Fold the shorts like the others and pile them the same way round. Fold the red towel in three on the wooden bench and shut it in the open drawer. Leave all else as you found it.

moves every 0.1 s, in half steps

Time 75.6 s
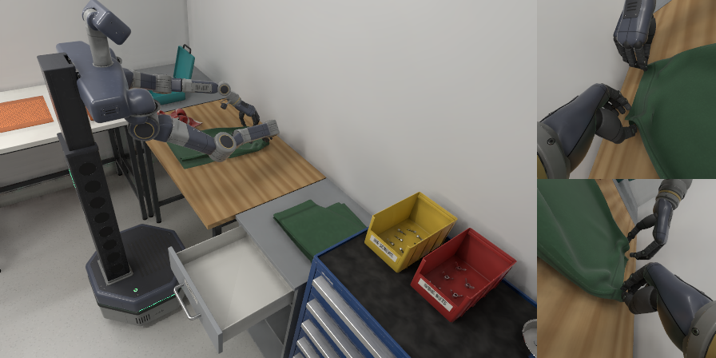C539 R517753639528590533454482587000t515549620i522559626m505549622r487550622l472552609e469700542 L494750668514599508403512521031t514476625i521430625m504430625r488430622l472428610e384699668

L504498499495470504500
L503498500495470504500
L503498500494470505500e517484496
L504498502494468505500
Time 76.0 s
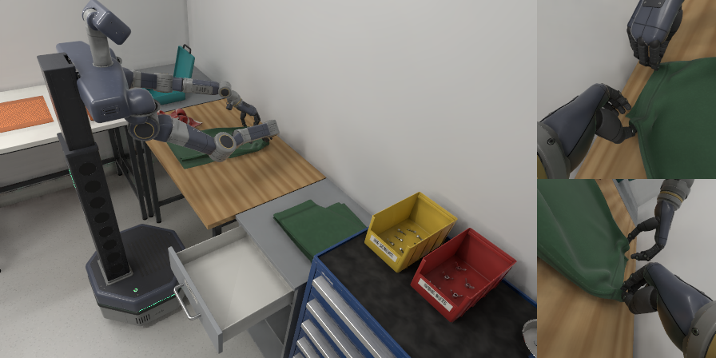C539 R517753639528590533454482587000t515549620i522559626m505549622r487550622l472552609e469700542 L495750669509599506400509498031t514476625i521430625m504430625r488430622l472428610e386697667

L507498502494468505500
L506500501494470505500
L506500501495470507500
L506500501497470505500
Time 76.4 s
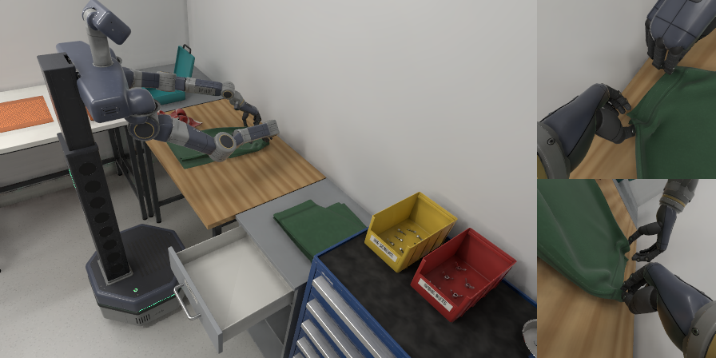C539 R517753639528590533454482587000t515549620i522559626m505549622r487550622l472552609e469700542 L496750669503600503403504475031t514477625i521430625m504430625r488430622l472428610e390694665

L508500501495470504500
L508500501495472504500
L504498499497482503500
L499498498
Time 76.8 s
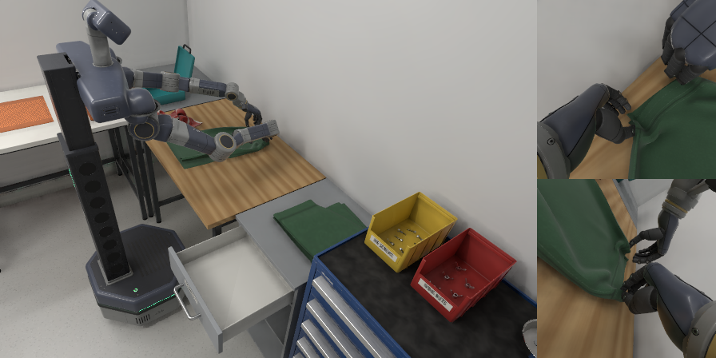C539 R517753639528590533454482587000t515549620i522559626m505549622r487550622l472552609e469700542 L498751669500600500410500457031t514477625i521430625m504430625r488430622l472428610e395693661

hold
hold
hold
L494486502
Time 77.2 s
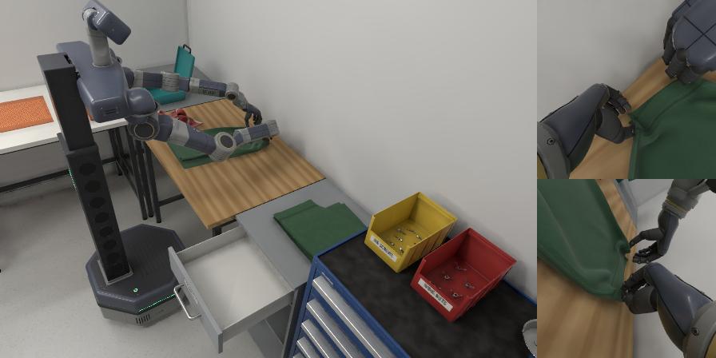C539 R517753639528590533454482587000t515549620i522559626m505549622r487550622l472552609e469700542 L498751669500600500410500457031t514477625i521430625m504430625r488430622l472428610e395693661

L492474506t501499500
L492472506
L493476504
L494482502e504486505
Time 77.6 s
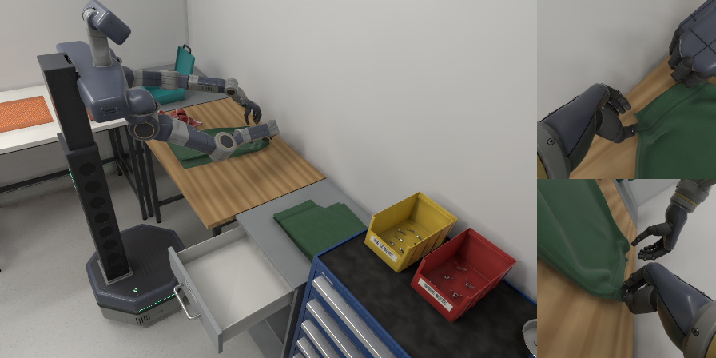C539 R517753639528590533454482587000t515549620i522559626m505549622r487550622l472552609e469700542 L497745671500600500410500457030t515476625i521430625m504430625r488430622l472428610e394691663

L497488500
L499494498501498502500
L497498497501496502500
L499500493501496502500
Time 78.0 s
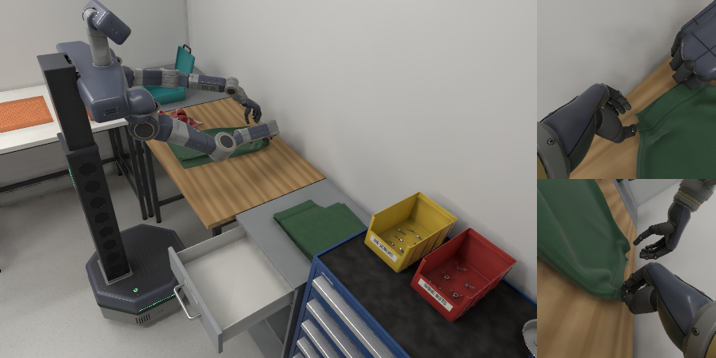C539 R517753639528590533454482587000t515549620i522559626m505549622r487550622l472552609e469700542 L497744671499600501411500455030t515476625i521430625m504430625r488430622l472428610e394689664

L498500488501496502500
L500502484501494502500
L500506484501494502500
L502510483503496503500
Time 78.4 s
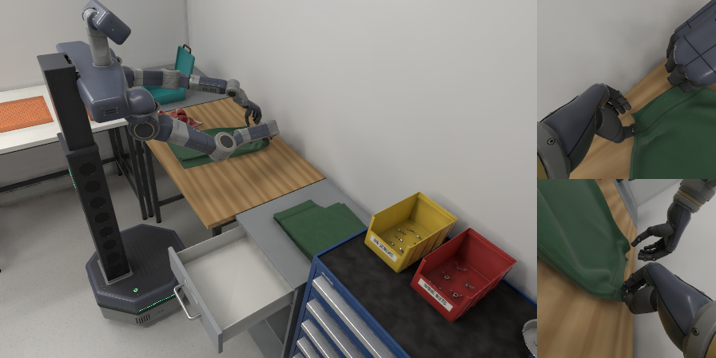C539 R517753639528590533454482587000t515549620i522559626m505549622r487550622l472552609e469700542 L497746668498600502413499451030t515476625i521430625m504430625r488430622l472428610e396689662

L503512482501496502500
L500506487
hold
L497498500
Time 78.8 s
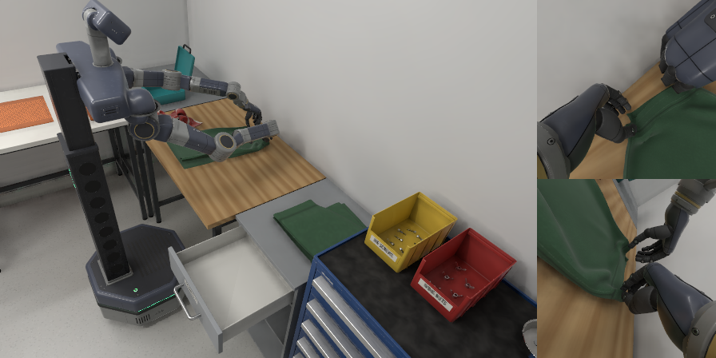C539 R517753639528590533454482587000t515549620i522559626m505549622r487550622l472552609e469700542 L498747666497600502413499450030t515476625i521430625m504430625r488430622l472428610e397690660

hold
L499502498
L497512500
L496524501
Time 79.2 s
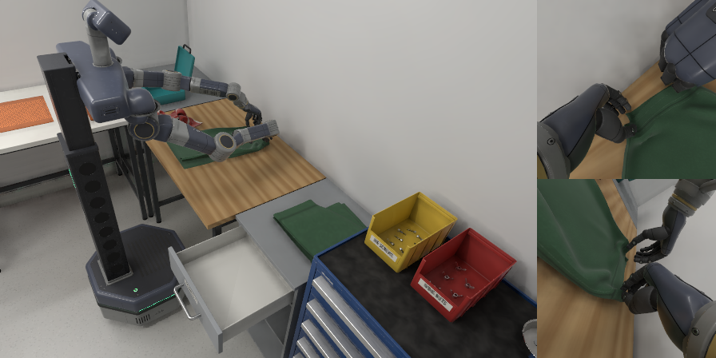C539 R517753639528590533454482587000t515549620i522559626m505549622r487550622l472552609e469700542 L498749666497600502413499450030t515476625i521430625m504430625r488430622l472428610e397690660

L494528502
L494526502
L494524502
L496520501
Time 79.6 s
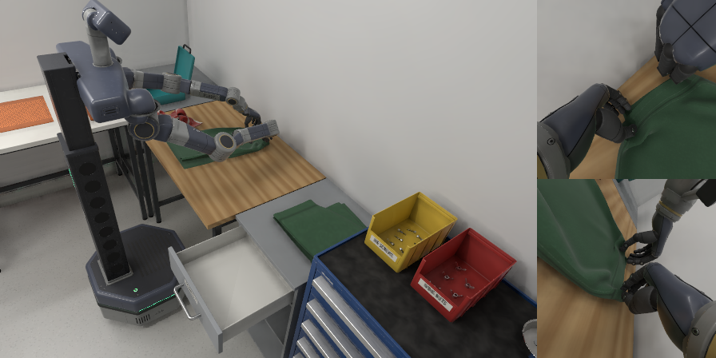C539 R517753639528590533454482587000t515549620i522559626m505549622r487550622l472552609e469700542 L497755667497600502413499450030t515476625i521430625m504430625r488430622l472428610e397693659

L497516503
L496514501
L496512501
L497508500
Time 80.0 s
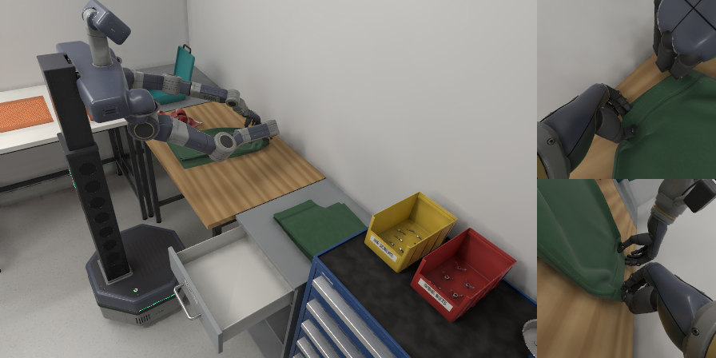C539 R517753639528590533454482587000t515549620i522559626m505549622r487550622l472552609e469700542 L498757667498600502413499450030t515476624i521430625m504430625r488430622l472428610e397694658

Lt500501500
Lt500499500r500503500l501502500
L494506499t500495499i500503499m500501500r500506500l501506500
Lt501489498i500506499m500502500
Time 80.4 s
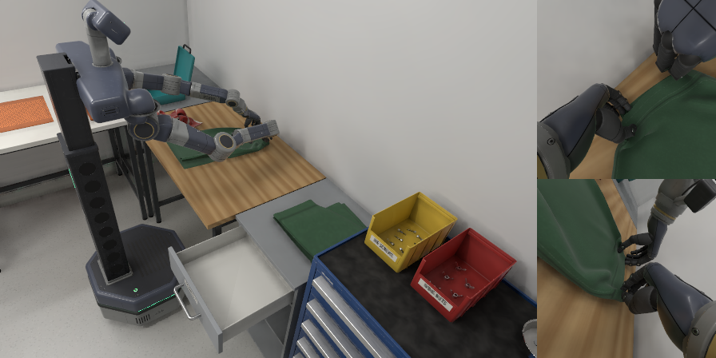C539 R517753639528590533454482587000t515549620i522559626m505549622r487550622l472552609e469700542 L497757667498600502413499450028t515474624i521432625m504431625r488434622l473431610e397694658

L493506498t502481495i500510498m500505499
Lt503474492i500513497m500507498
Lt503477491i500512496m500508497r500502500l500502500
L494504499t501486495m501506499r500503500l500503500
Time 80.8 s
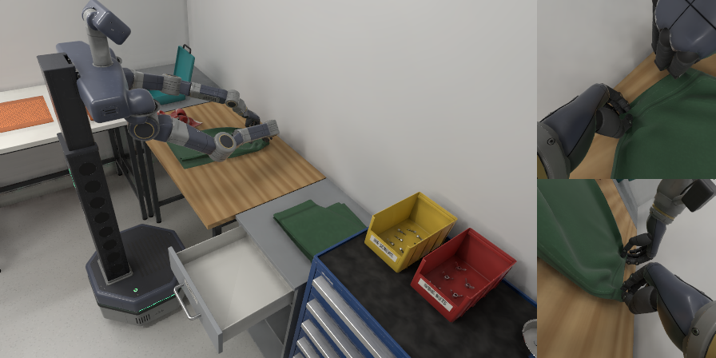C539 R517753639528590533454482587000t515549620i522559626m505549622r487550622l472552609e469700542 L497758667498600502413499450002t517455619i521440623m504436623r488436622l473435610e397695658

L493502498t500494498i499507498r500504500l500504500
L492502496
L493502498500500503500t500495499m500504500r500503500l500503500
L493502498i500507498
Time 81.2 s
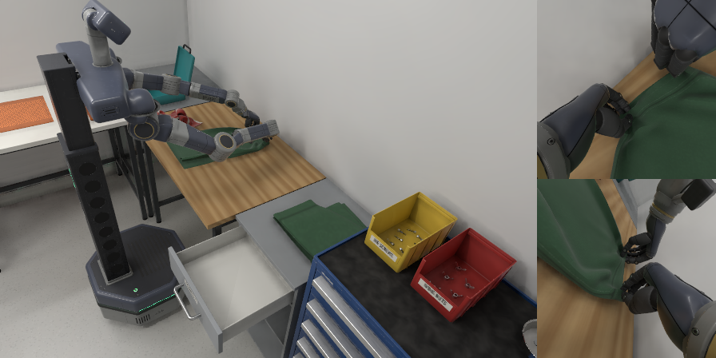C539 R517753639528590533454482587000t515549620i522559626m505549622r487550622l472552609e469700542 L497758666497600502413499450001t517455620i520440624m505438624r488440622l473438610e396695659

Lr500502500l500502500
L493504498t500493498i500509498m500504499r500502500l500502500
L492504496r500502500
Lt500490496i500511497m500505498r500502500
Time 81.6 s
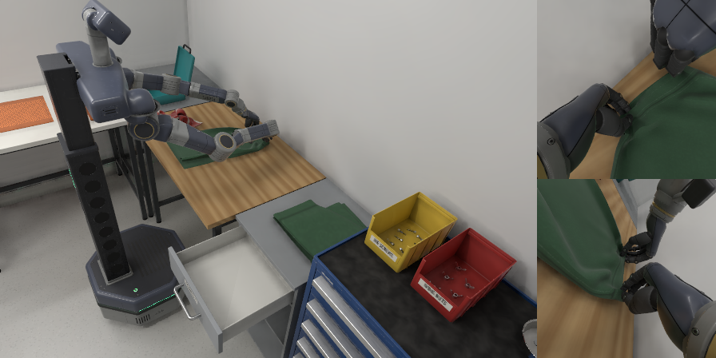C539 R517753639528590533454482587000t515549620i522559626m505549622r487550622l472552609e469700542 L496758666497600502413499450000t517455621i521440625m504439624r488442622l473441610e396695659

L493504498t501488494i500512496m500506498r500502500l500502500
L493504498t501486494i500513496m500506498r500502500
L492504496500500503500t501485493i499514495m500506498
Lt502480490i499516494m500507497r500502500
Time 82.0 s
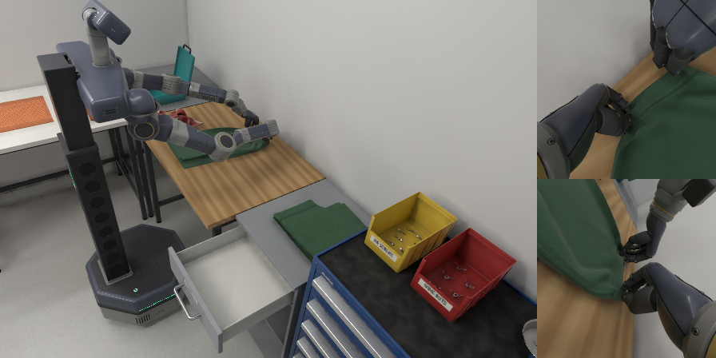C539 R517753639528590533454482587000t515549620i522559626m505549622r487550622l472552609e469700542 L496757666496600502413498450000t517455621i521441625m504441624r488444622l473443610e396695659

L493504498498500501500t502479489i499517493m500508497l500501500
L493504498t502476486i499520492m501509496
L492504496498500504500t503473484i499522491m501509496r500501500l500502500
Lt503472483m501509496
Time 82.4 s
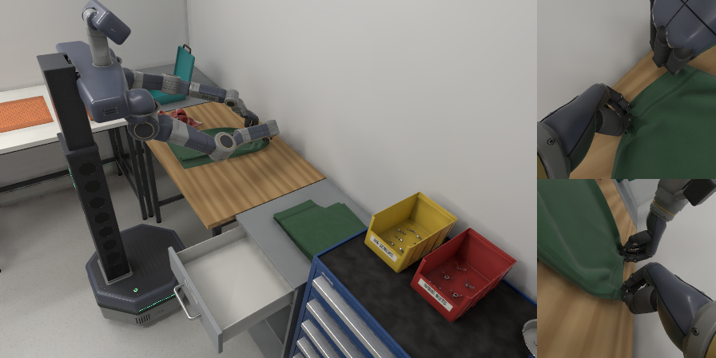C539 R517753639528590533454482587000t515549620i522559626m505549622r487550622l472552609e469700542 L495757666495600502413497450000t518453620i524441625m505444624r488446622l472444610e396695659

Li498523490r500501500
L496506495t502473484m500508497r500502500l500501500
hold
Li500524490
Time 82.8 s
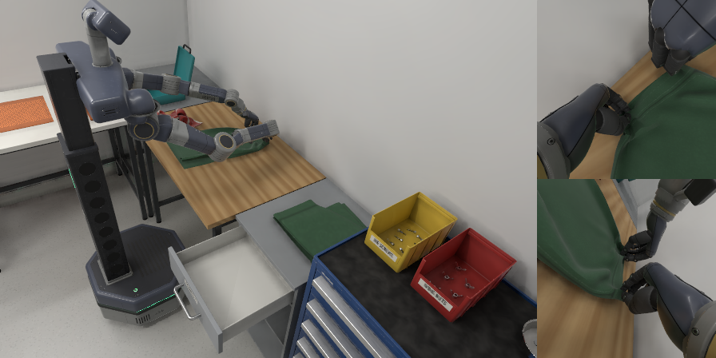C539 R517753639528590533454482587000t515549620i522559626m505549622r487550622l472552609e469700542 L495757665495600501413497451000t514451620i518440625m504445623r487447622l472445610e396695659

Lm501508497l500501500
hold
Lt504473483m501509495r500501500
Li497524489l500501500
R497498497 L496504495
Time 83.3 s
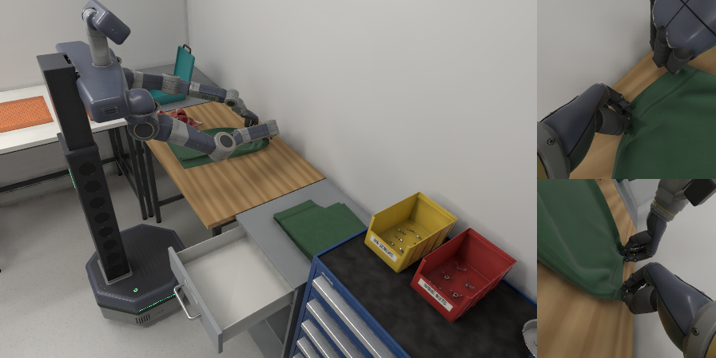C539 R517753639528590533454482587000t515549620i522559626m505549622r487550622l472552609e469700542 L495757666495600502413497450000t517452620i522441626m504445624r487448622l472446610e396695659

R493492495 L492498494499502498500m500509496
R491486495498502501500 L486488493499504498500e487494516
R489482493500502503500e508490488 L485480494499504498500
R488480492500502503500 L486476493499504498500
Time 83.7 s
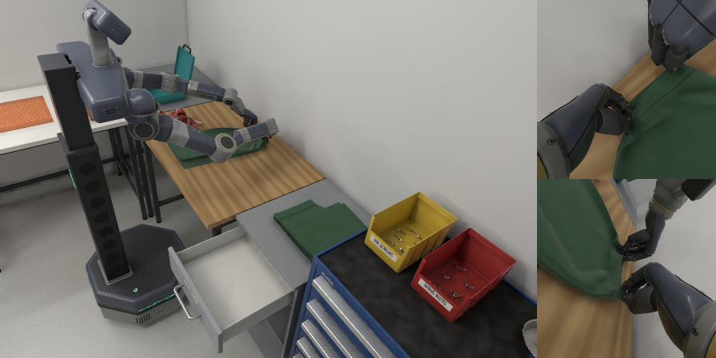C539 R516751638527591532455482587000t515549620i522559626m505549622r487550622l472552609e470699539 L493755665496600501412497452000t516452620i522441626m503446624r487449622l472447610e393694662

R487482490 L486476493500504497500i497525489
R488484492498502501500 L488476495500506497500m501508496
R488484492 L488476495
R488482492500502503500 L489478493499504498500t504472483r500501500
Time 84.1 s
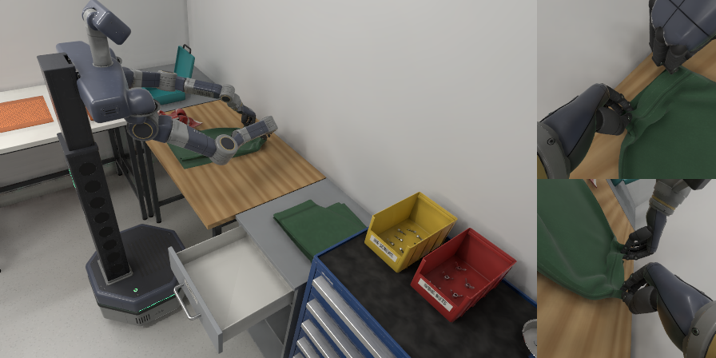C539 R514748637526591532456482588000t515549620i522559626m505549622r487550622l472552609e471698535 L491751664498600501411498455000t517451620i524442626m504446624r487449622l472447610e390693665

R488482492 L489476493499506498500l500501500
R489482493498500501500 L488476495499506498500m501509496
R488482495497500503500 L486476496500504497500
R488484495 L488480495500504497500i495525489
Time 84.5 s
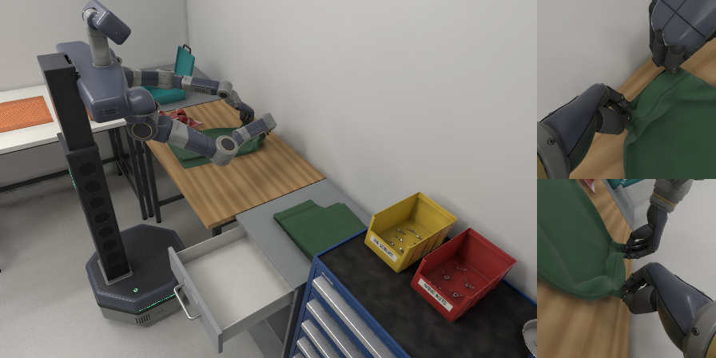C539 R512744635525592530457482588000t515549620i522559626m505549622r487550622l472552609e472697532 L489746662499600500409500459000t517451620i524442626m504446624r487449622l472448610e387693668

R492490494 L493486498
R496496495501502502500 Lr500501500
Lt504472482
R497500500500500500500 Lm501509495l500501500
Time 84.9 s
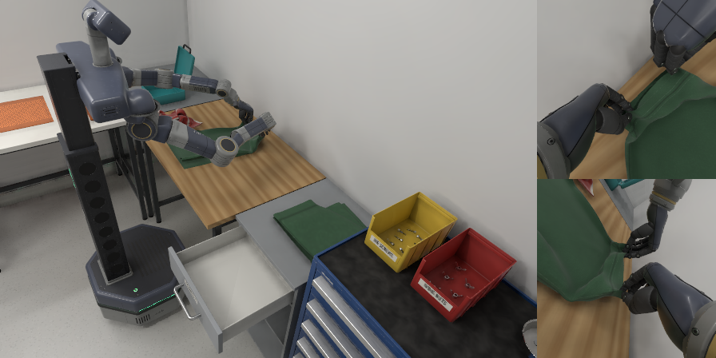C539 R511743634524592530458482589000t515549620i522559626m505549622r487550622l472552609e472697531 L489744662500600500408500460000t516451621i523442626m504447624r487450622l472448610e387693669

hold
hold
R496496498 L496498498
R492486496 L493488495
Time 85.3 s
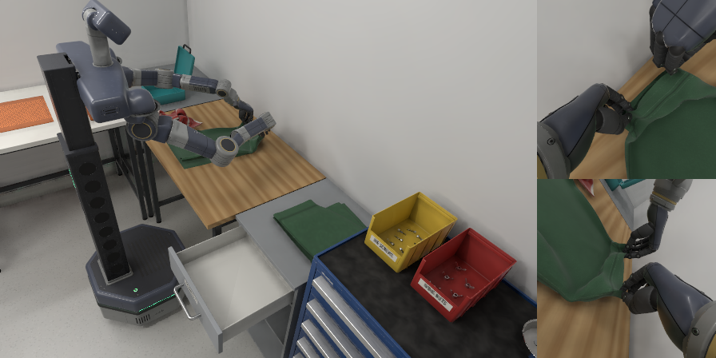C539 R510743634524592530458482589000t515549620i522559626m505549622r487550622l472552609e472697531 L488744662500600500408500460000t517451621i523442626m504447624r487450622l472449610e387693669

R488476492498500501500 L486478493499502498500
R483468488 L482468491500502497500
R480464485500500503500 L480464488e487486513
R477460485500500503500 L478462487502502499500e489482515
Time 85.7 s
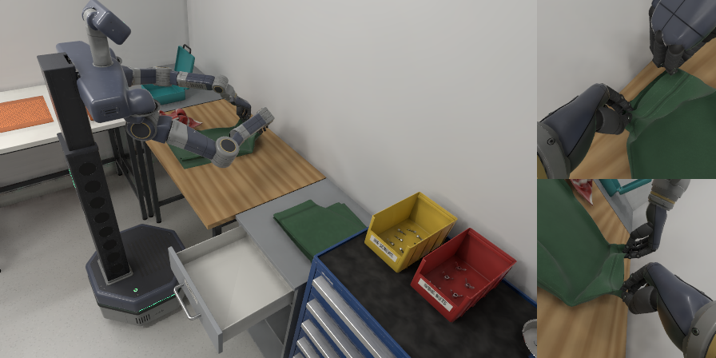C539 R507736632523593530458482589000t515549620i522559626m505549622r487550622l472552609e473695527 L485737660501600501408502461000t517451621i523442626m504447624r487450622l472449610e384691671

R476458484e510478481 L476460486500504497500
R473456483497500503500 L474458485
R472454482 L472456485500502497500
R466456479498500504500 L469456482
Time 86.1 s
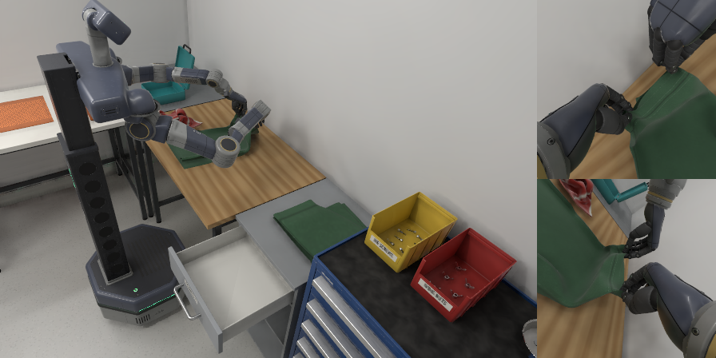C539 R501727628522593528458483589000t515549620i522559626m505549622r487550622l472552609e475691521 L480728657504600501407504463000t517451621i523442626m504447624r487450622l472449610e380688675

R465456477498500504500 L466458481502504499500
R465458477498500504500 L465460480502504499500
R464462475e504478476 L464462478500502497500
R462464477498500504500 L464464478500502497500
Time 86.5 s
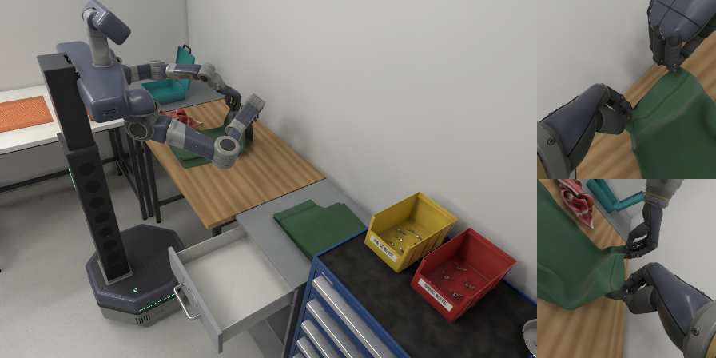C539 R494718623519594527459483589000t515549620i522559626m505549622r487550622l472552609e476687515 L472720653506600502407506464000t517451621i523442626m504447624r487450622l472449610e376686677

R461466475 L462466477502504499500e483486511
R463468474497500503500 L462470477502504499500e485486510
R464470475497500503500 L465472477500502497500e486490509
R466474479 L466476479500502497500
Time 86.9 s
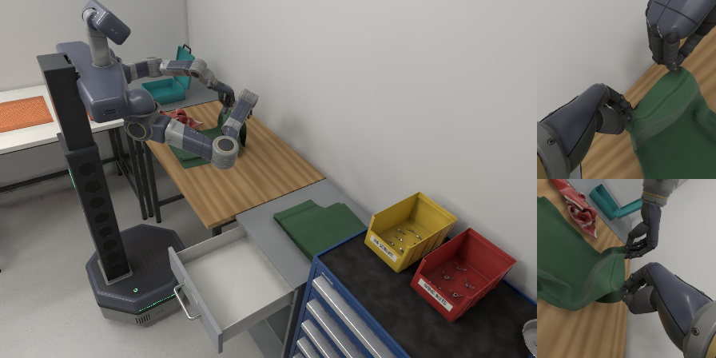C539 R486712618518595526459483590000t515549620i522559626m505549622r487550622l472552609e475683509 L465714648508600503406508467000t517451621i523442626m504447624r487450622l472449610e372684680

R468476480500500503500 L469478482
R472480482500500503500 L472482485500502500500
R476484484 L476484486
R484490490498500501500 L485490492
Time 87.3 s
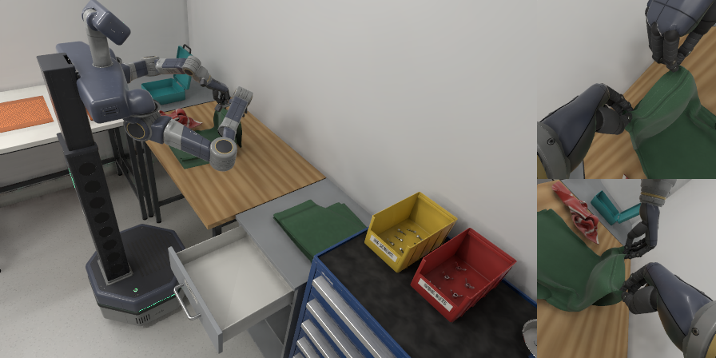C539 R481708615516595525460483590000t515549620i522559626m505549622r487550622l472552609e475682505 L460710645508600503406509468000t517451621i523442626m504447624r487450622l472449610e370683681

hold
hold
hold
hold
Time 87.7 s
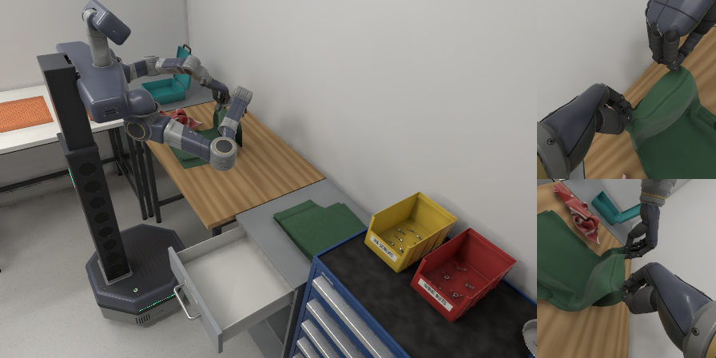C539 R481708615516596525460483590000t515549620i522559626m505549622r487550622l472552609e475681505 L460710645508600503406508468000t517451621i523442626m504447624r487450622l472449610e370683681

hold
hold
B498500500
B488500500
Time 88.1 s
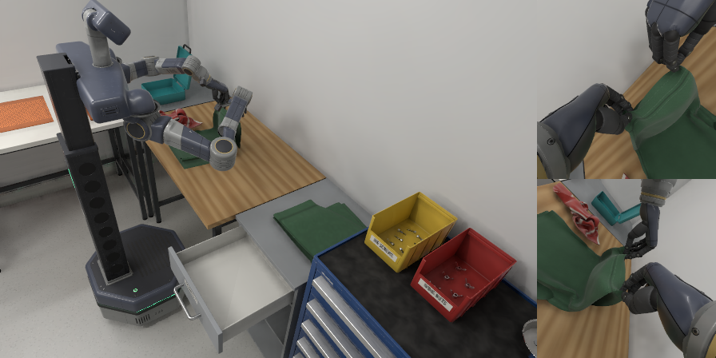C539 R480708614516596525460483590000t515549620i522559626m505549622r487550622l472552609e474681505 L459710645508600503406508468000t517451621i523442626m504447624r487450622l472449610e369683681

B473500500
B459500501
B450501501
B448501500
